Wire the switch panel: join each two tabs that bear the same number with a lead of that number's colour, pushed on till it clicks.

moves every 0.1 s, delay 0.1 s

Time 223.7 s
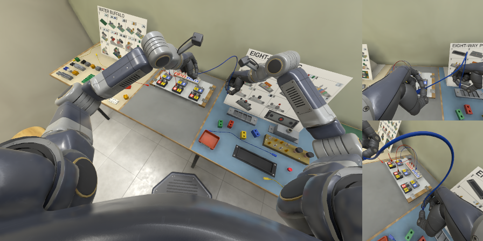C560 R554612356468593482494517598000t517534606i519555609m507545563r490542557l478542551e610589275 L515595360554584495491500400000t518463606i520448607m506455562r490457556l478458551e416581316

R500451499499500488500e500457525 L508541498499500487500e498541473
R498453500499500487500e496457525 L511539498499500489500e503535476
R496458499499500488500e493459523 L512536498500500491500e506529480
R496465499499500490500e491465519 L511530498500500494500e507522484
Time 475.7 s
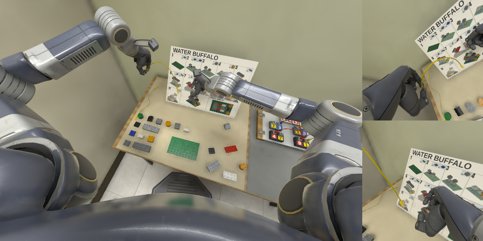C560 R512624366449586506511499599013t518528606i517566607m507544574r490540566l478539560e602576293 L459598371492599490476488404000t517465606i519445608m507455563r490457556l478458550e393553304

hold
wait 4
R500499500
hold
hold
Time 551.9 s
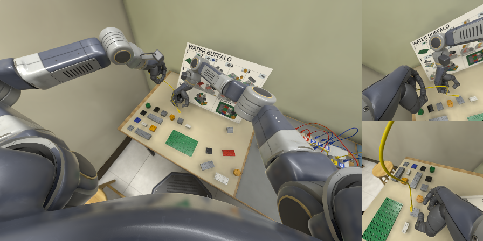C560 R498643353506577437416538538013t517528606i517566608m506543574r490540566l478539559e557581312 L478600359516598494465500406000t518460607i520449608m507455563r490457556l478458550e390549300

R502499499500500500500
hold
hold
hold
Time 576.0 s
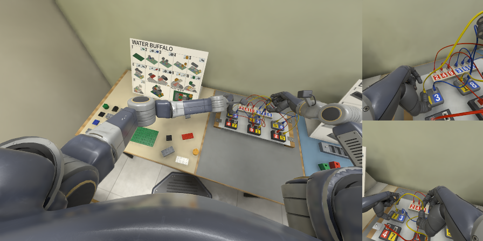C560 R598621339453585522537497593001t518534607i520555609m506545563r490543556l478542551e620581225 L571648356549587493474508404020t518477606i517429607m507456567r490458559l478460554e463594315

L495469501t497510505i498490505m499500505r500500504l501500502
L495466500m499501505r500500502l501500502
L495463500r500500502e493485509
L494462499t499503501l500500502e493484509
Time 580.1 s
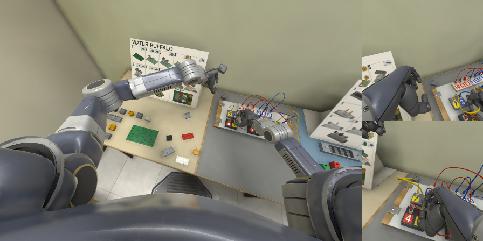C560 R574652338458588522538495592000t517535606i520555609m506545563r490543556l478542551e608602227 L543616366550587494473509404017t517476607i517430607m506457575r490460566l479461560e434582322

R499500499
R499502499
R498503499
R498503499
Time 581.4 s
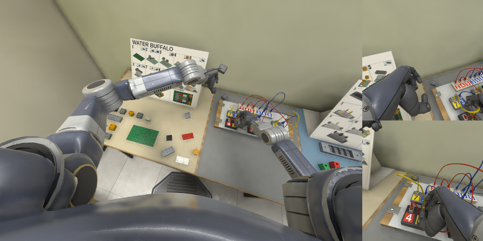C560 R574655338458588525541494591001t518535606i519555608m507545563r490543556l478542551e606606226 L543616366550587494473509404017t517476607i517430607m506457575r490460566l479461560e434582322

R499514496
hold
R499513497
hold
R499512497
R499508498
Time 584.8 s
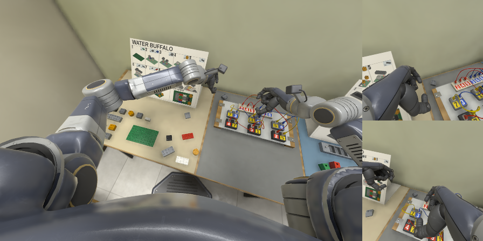C560 R578609333454586519533497594030t516516607i516578608m507544574r490540566l479539560e622573225 L542616366550587494473509404017t517476607i517430607m506457575r490460566l479461560e434582322

hold
hold
hold
hold
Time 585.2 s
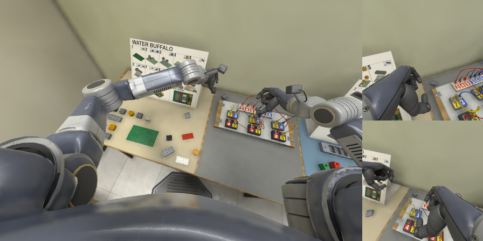C560 R578609333454586519533497594030t516516607i516578608m507544574r490540566l479539560e622573225 L542616366550587494473509404017t517476607i517430607m506457575r490460566l479461560e434582322

done
